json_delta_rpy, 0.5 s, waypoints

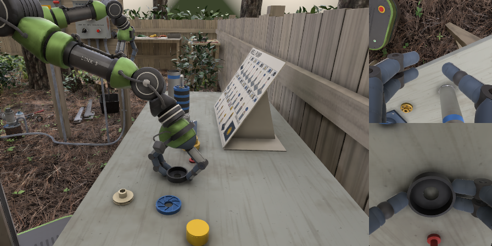R 334 -482 5, 0 0 -100, -50 87 0, 48, tips 0 -33 131, 12 32 131, -12 32 131. L 521 221 192, 0 0 -100, 94 34 0, 29, tips 0 24 145, 12 -23 147, -12 -23 146. Base. Camera 34 -935 365, 54 76 -37, 82 -57 1

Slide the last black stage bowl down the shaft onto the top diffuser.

{"right": {"position": {"x": 34.5, "y": 47.3, "z": 61.6}, "rotation": {"roll": -0.1, "pitch": 0.5, "yaw": 0.0}, "grip": 0.26, "thumb": {"thumb_x": 0.0, "thumb_y": 5.3, "thumb_z": -2.2}, "index": {"index_x": 0.0, "index_y": -3.8, "index_z": -1.1}, "middle": {"middle_x": 0.0, "middle_y": -3.8, "middle_z": -1.1}}, "left": {"position": {"x": 0.0, "y": 0.0, "z": 0.1}, "thumb": {"thumb_x": 0.0, "thumb_y": 1.0, "thumb_z": 0.0}, "index": {"index_x": 0.0, "index_y": -0.5, "index_z": 0.0}, "middle": {"middle_x": 0.0, "middle_y": -0.6, "middle_z": 0.0}}, "base": {"forward": -0.1, "left": 0.2, "turn_left": 0.0}}
